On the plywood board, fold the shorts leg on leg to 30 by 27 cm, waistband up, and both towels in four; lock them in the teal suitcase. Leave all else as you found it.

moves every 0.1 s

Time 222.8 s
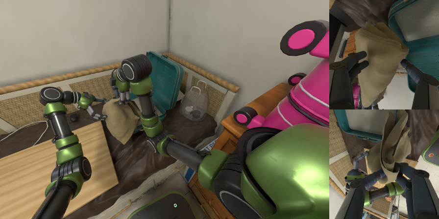C545 R440583354462592508566533432002t500498642i512520644m488514648e489620320 L413612362575565494508500600074t500547646i512454647m488458646e404622284 E476544

Lt500495500i500505500m500505500
Lt500495500i500505500m500505500
Lt500495500i500505500m500505500
Lt500495500i500505500m500505500
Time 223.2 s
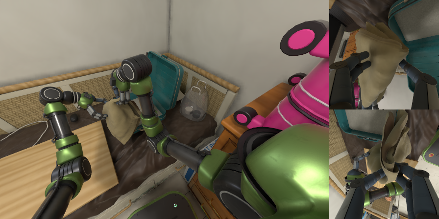C545 R440583354462592508566533432002t500498642i512520644m488514648e489620320 L413612362575565494508500600061t500540646i512460647m488464646e404622284 E476544

Lt500495500i500505500m500505500
Lt500495500i500505500m500505500
Lt500495500i500505500m500505500
Lt500495500i500505500m500505500
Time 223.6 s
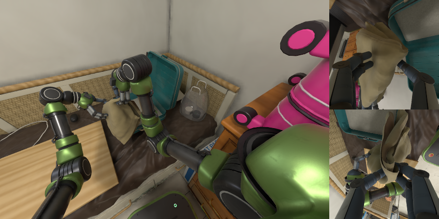C545 R440583354462592508566533432002t500498642i512520644m488514648e489620320 L413612362575565494508500600050t500535646i512465647m488469646e404622284 E476544

Lt500495500i500505500m500505500
Lt500495500i500505500m500505500
Lt500495500i500505500m500505500
Lt500494500i500505500m500505500
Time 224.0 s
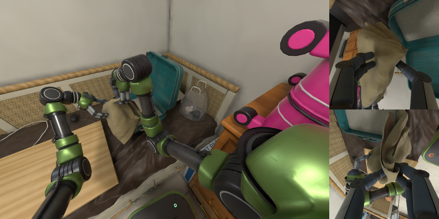C545 R440583354462592508566533432002t500498642i512520644m488514648e489620320 L413612362575565494508500600041t500530646i512470647m488474647e404622284 E476544

Lt500494500i500505500m500505500
Lt500494500i500505500m500505500
Lt500494500i500505500m500505500
Lt500494500i500505500m500505500
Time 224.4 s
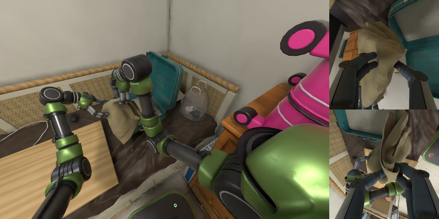C545 R440583354462592508566533432002t500498642i512520644m488514648e489620320 L413612362575565494508500600027t500522646i512476647m488479647e404622284 E476544

Lt500494500i500505500m500505500
Lt500494500i500505500m500505500
Lt500494500i500505500m500506500
Lt500494500i500505500m500506500
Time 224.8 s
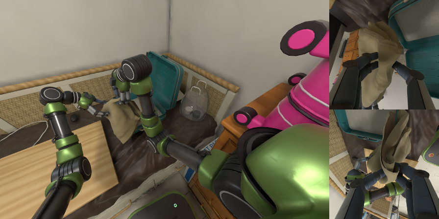C545 R440583354462592508566533432002t500498642i512520644m488514648e489620320 L413612362575565494508500600016t500516646i512482647m488484647e404622284 E476544

Lt500494500i500506500m500506500
Lt500494499i500506499m500507499
Lt500493499i500506499m500507499
Lt500493499i500506500m500508499
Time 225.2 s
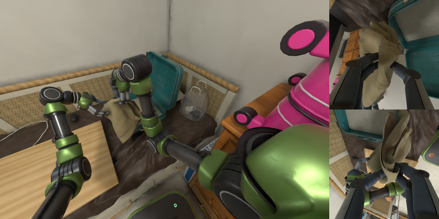C545 R440583354462592508566533432002t500498642i512520644m488514648e489620320 L413611362575565494508500600007t500511646i512487647m488488648e404622284 E476544

Lt500498499m500508499
Li500507499m500503498
Li500509499
Li500508499
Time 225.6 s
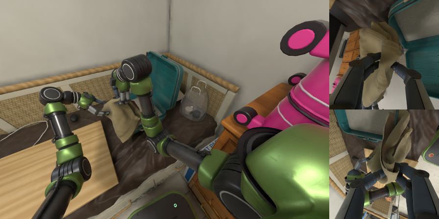C545 R440583354462592508566533432002t500498642i512520644m488514648e489620320 L413611362575565494508500600007t500513647i512490648m488488648e404622284 E476544

Li500508499
Li500507498
Lt500486494i500512494m500511496
Lt500475487i500520489m500519491
Lt500468481i500525485m500525487
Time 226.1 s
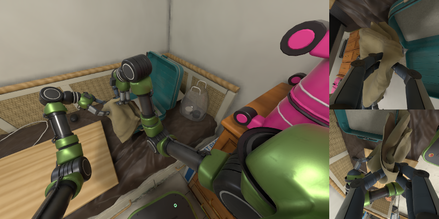C545 R440583354462592508566533432002t500498642i512520644m488514648e489620320 L413612362575565494508500600005t500512646i512493648m488489647e404622284 E476544

hold
Lt500470482
Li500525486
L502500500
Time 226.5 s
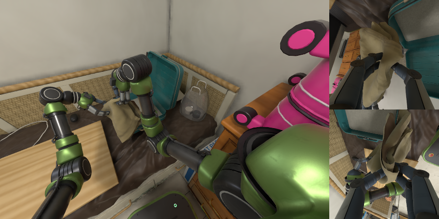C545 R440583354462592508566533432002t500498642i512520644m488514648e489620320 L413612362575565494508500600004t500512646i512493647m488489647e404622284 E476544

hold
L502501499
L502500499
L502500499
L502500499
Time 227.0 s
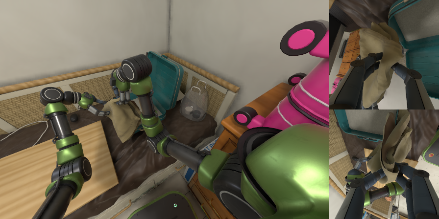C545 R440583354462592508566533432002t500498642i512520644m488514648e489620320 L413612362575565494508500600004t500512646i512493647m488489647e404623284 E476544

hold
L502501499
hold
L502501499
L502500499
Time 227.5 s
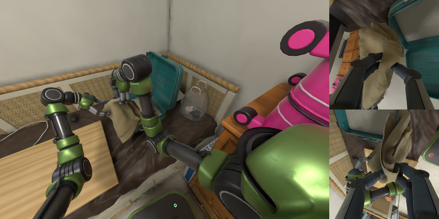C545 R440583354462592508566533432002t500498642i512520644m488514648e489620320 L414612362575565494508500600004t500512646i512493647m488489647e405623284 E476544

L502500499
L502500499
hold
hold
hold
L501499500
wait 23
R506498502500502500500 L503496499501498501500
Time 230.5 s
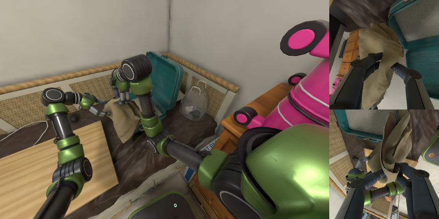C545 R440583354462592508566533432002t500498642i512520644m488514648e489620320 L414613362575565494508500600004t500512646i512492647m488489647e405623284 E476544

R512498505501504500500 L504493498502495503500
R517498507501505501500 L506490498502493504500
R519498509502506501500 L507489498502491505500
R520498509502507501500 L509487498503491505500
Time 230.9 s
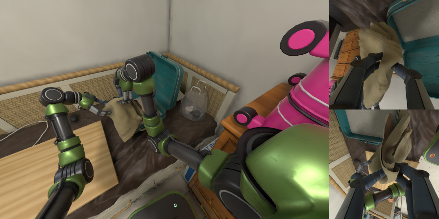C545 R444583357462592511562534430002t500498642i512520644m488514648e491621321 L415611362573568500501498600004t500512646i512493647m488490647e406625283 E476544

R522499511502508501500 L510487498503490505500
R523499511501508501500 L510486497503489505500
R523500511501509501500 L511485497503489505500
R523500512502509501500 L513484497504488506500
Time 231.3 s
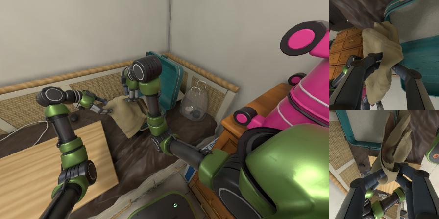C545 R451583360462591516555536425002t500498642i512520644m488514648e494622323 L418607361569572511490495599004t500512646i512493647m488490646e409627282 E476544

R523500512502510501500 L515484497504488506500
R524500512502510501500 L516484497504487507500
R525501512502510501500 L517484497504487507500
R524502512502510501500 L518484497504486507500
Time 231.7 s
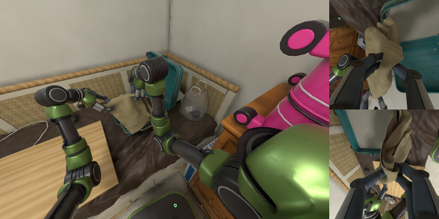C545 R457583364463590521548538421002t500498642i512520644m488514648e497623324 L422603361562576521478490597004t500512646i512493647m488490646e413629282 E476544

R524502512503511501500 L520485497504486507500
R524502511503511501500 L521487497504486507500
R524503511503511501500 L522488498504486507500
R524503510502510500500 L522489498504487507500
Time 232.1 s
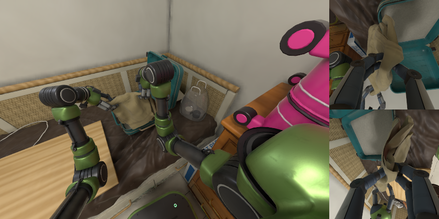C545 R464584368464589527538541417002t500498642i512520644m488514648e501626324 L428598361551579534465484592003t500512646i512493647m488490646e420631283 E476544

R523504510502509500500 L523489498503489508500
R522503510502509500500 L523490498502490508500
R522503510502508500500 L524490497501490508500
R522503509502508500500 L524490497501490508500
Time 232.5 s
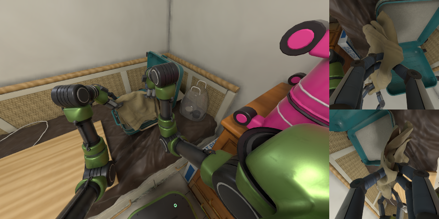C545 R473586373467588533528543414002t500498642i512520644m488514648e504628324 L435595361538582543454477586003t500512646i512493647m488490646e429631285 E476544

R522504509502508500500 L524491497501490508500
R521504508502508500500 L524492497502491508500
R520503508502508500500 L523493497502491508500
R519503507502507500500 L523493496502491508500
